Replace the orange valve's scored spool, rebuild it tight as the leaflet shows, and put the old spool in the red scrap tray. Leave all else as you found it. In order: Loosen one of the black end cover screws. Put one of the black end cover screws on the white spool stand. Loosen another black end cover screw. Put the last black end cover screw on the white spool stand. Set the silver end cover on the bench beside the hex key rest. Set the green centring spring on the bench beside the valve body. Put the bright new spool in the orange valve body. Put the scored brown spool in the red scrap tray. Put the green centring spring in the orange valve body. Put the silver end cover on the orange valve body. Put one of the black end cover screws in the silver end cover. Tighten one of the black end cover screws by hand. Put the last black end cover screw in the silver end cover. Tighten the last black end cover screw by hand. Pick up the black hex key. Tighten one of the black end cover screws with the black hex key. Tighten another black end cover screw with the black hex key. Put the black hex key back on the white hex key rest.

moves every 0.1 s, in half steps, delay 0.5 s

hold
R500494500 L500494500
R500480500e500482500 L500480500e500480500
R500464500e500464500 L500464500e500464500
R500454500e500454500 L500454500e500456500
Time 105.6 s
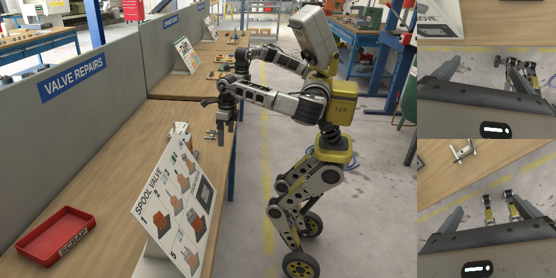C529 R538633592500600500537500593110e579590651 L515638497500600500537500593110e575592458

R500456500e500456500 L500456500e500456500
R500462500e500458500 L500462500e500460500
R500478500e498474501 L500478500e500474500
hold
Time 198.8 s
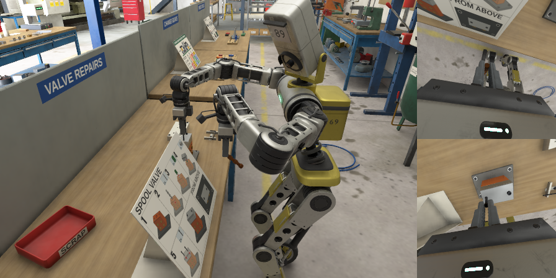C529 R470650526502600499517501599009e516594582 L512636463500600500510500600011e535592396

hold
R500504503500516500500
R500504503500532500500
R500504503500538500500
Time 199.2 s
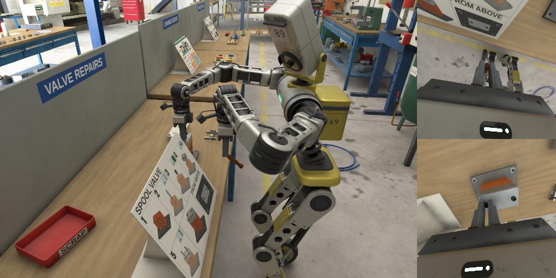C529 R470655526502600498517501599009e516596583 L513636463500600500510500600011e535592396

R500504503500538500510
R500504503502524499504
R498500501
R494498502502502503500
R488498504505500504500
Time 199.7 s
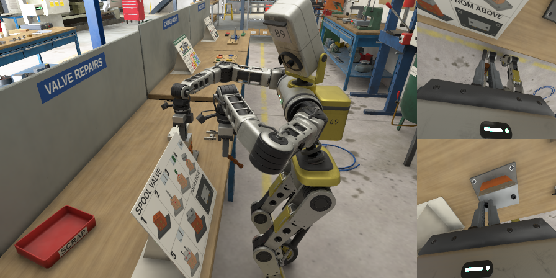C529 R470655526501600498531502595009e516596583 L513636463500600500510500600011e535592396

R483498501504500502500
R486500495
R512500486
R539500478
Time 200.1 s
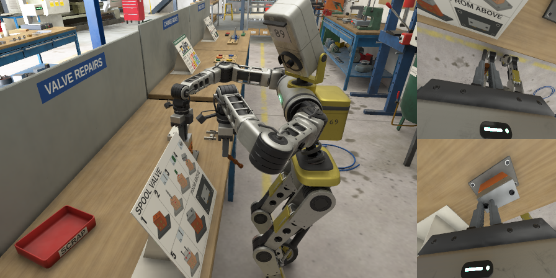C529 R470656527501600498544501590013e516596583 L513636463500600500510500600011e535592396

R540500487
R522500509
R485500527
R459500529
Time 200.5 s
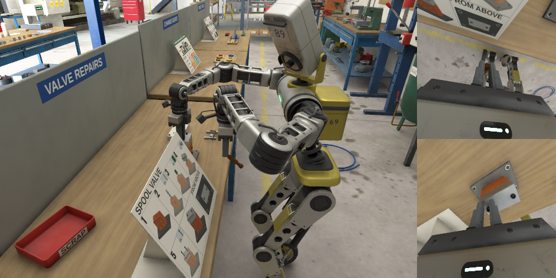C529 R468655527500600501545499589014e515596581 L513636463500600500510500600011e535592396

R458500517
R481502495
R516500475
R541500474
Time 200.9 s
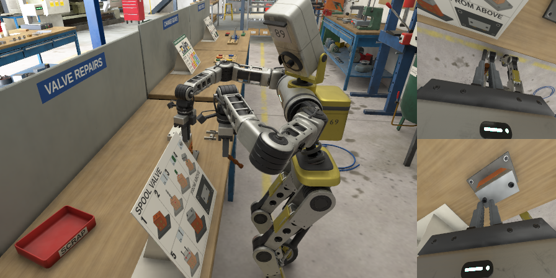C529 R474655525500600500544500590014e516596584 L513636463500600500510500600011e535592396

R543500487
R522498509
R484498525
R458500527
